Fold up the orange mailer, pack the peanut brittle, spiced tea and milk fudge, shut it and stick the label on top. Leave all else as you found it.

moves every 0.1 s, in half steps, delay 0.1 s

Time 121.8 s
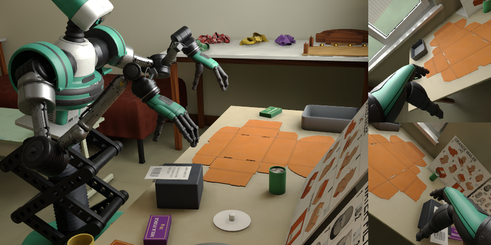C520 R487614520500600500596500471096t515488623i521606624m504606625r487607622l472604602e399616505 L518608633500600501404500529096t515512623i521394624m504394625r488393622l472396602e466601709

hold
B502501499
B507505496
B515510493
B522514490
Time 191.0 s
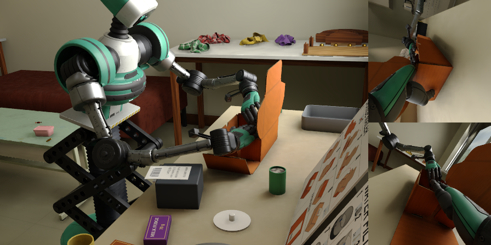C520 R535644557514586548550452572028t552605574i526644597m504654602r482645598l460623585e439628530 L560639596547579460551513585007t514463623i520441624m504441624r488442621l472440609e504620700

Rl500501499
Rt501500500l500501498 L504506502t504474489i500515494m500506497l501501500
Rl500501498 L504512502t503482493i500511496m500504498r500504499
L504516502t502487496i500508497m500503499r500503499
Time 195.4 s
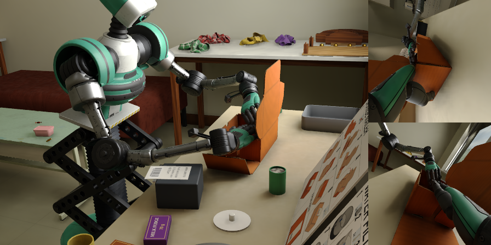C520 R534644557514586549550452572028t550606574i526644597m504654602r482645598l460625583e439628530 L560641596546579460550514585011t512467624i521442624m504441624r487441621l472440610e504621699

Rl499503493 Lt501503499i500497500m500497500r500496500l500497500
Rl499500497
Rl500496503 Lr500499500
Rl500498503 Lt501501501i500498501m500498501r500497500l500495499
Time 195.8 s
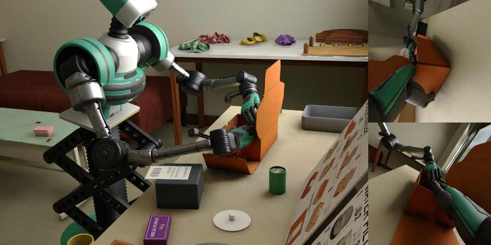C520 R534644557513586549551452572028t549606574i526644597m504654602r482645598l459626577e439628530 L560641596546579460550514585017t513470623i521439624m504437624r487437621l472437610e504621699

Rl500499502 Lt501501502i500497501m500498501l500495499
Rl500500502 Lt502501502i500497501m500498501
Lt501501501
Rl500499503 Lt501501500i500498500m500499500
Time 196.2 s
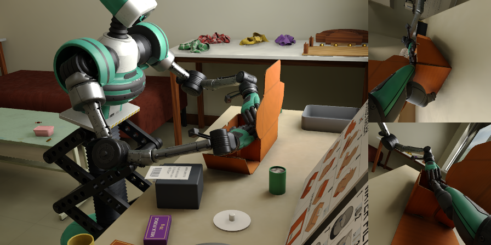C520 R534644557513586549551452572028t549606574i526644597m504654602r482645598l459626580e439628530 L560641596546579460550514585021t514471625i521436625m504435625r487434621l472432609e504621699

Rl500499503 L506526504i500499500
L506508504
Rl500499502 L504484502
Rl501498503 L502452502
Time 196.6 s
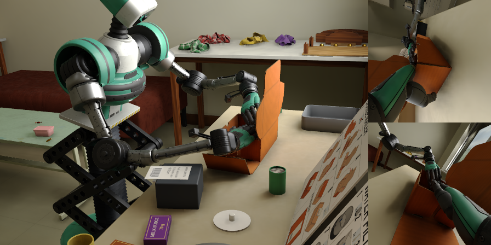C520 R535644557513586549550452572028t550606574i526644597m504654602r482645598l459625582e439628530 L560640596546580461551513585022t515472624i521435625m504435625r487434621l472432609e504621699

Rl500499501 L500424500
Rl500499502 L500412498
Rl500499502 L500420498500500502500
L498442496502494506500
